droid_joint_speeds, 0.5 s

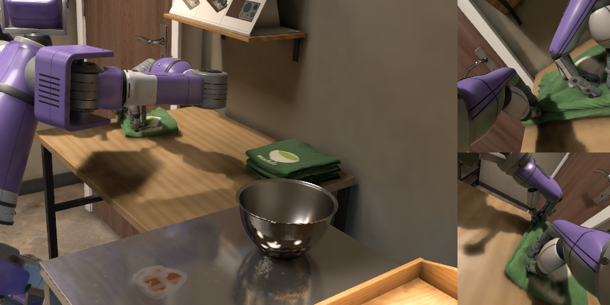R joints 119 34 -93 114 63 -54 35, 489 27 25, 0 0 -100, 60 80 1, 8, tips 15 34 125, 21 57 126, 4 58 125, -12 52 122. L joints 76 56 -59 131 9 -62 64, 542 134 36, 44 -9 -89, -87 19 -45, 0, tips 14 -37 125, 20 -52 126, 4 -51 126, -13 -47 122. Torso joints 306. Base. Camera -787 -1171 628, 78 51 -36, 57 -82 5

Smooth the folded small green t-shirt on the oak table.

[0.00, 0.00, 0.00, 0.00, 0.00, 0.00, 0.00, 0.98, 0.000, 0.005, -0.001, 0.000, -0.002, -0.001, 0.000, -0.005, -0.002, 0.000, -0.002, 0.000, 0.03, 0.03, 0.02, -0.03, 0.09, 0.04, -0.03, 1.00, 0.000, 0.000, 0.000, 0.000, 0.000, 0.000, 0.000, 0.000, 0.000, 0.000, 0.000, 0.000, 0.000, 0.000, 0.000, 0.000]
